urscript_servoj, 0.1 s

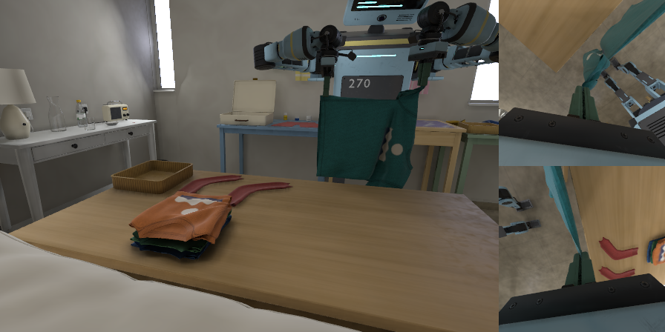R joints 106 45 -80 119 85 -96 -17, 434 -186 327, 19 -1 -98, 98 0 19, 2. L joints 106 33 -73 106 95 -106 -164, 437 133 368, 3 0 -100, -85 -53 -2, 2. Torso joints 487. Base. Camera 1579 -133 354, -92 -29 -27, -30 95 0
servoj([1.8510, 0.7919, -1.3962, 2.0786, 1.4913, -1.6827, -0.2943]) # right
rq_move(250) # right
servoj([1.8507, 0.5737, -1.2732, 1.8566, 1.6514, -1.8502, -2.8618]) # left
rq_move(251) # left
set_torso([0.487])
set_base([0.000, 0.000, 0.0000])

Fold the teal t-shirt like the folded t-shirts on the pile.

servoj([1.8700, 0.7947, -1.2998, 2.1308, 1.4849, -1.7516, -0.2598]) # right
rq_move(247) # right
servoj([1.8821, 0.5667, -1.1858, 1.9056, 1.6428, -1.9182, -2.8135]) # left
rq_move(249) # left
set_torso([0.462])
